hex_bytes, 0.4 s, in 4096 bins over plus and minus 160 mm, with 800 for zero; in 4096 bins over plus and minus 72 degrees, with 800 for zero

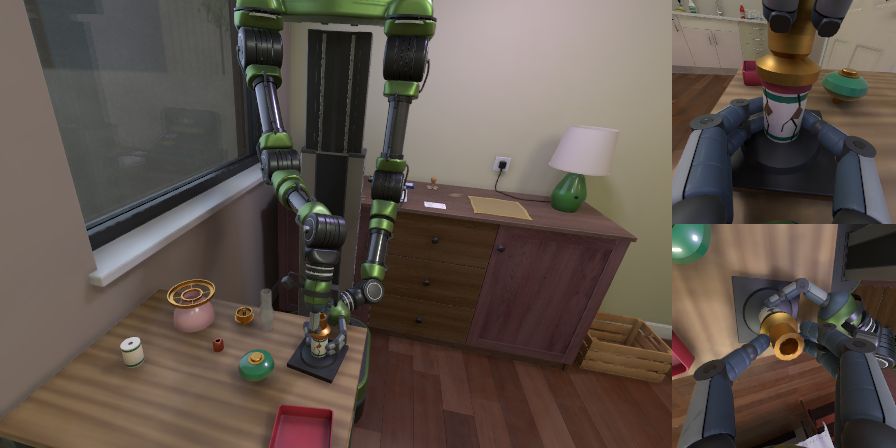R -6 535 628, 6 96 28, 19 -29 94, 32, tips 0 -24 145, 12 25 147, -12 26 147. L -4 619 634, -32 16 -94, -95 1 32, 33, tips 0 24 144, 12 -26 146, -12 -25 146. Base. Camera 1420, 2 41 91, 100 -6 0

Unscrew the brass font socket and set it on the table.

82080F7FF806693CC9A8E8007E680D8008008008007F27F4800800800800800800DC0800800800800800800800800800800800800
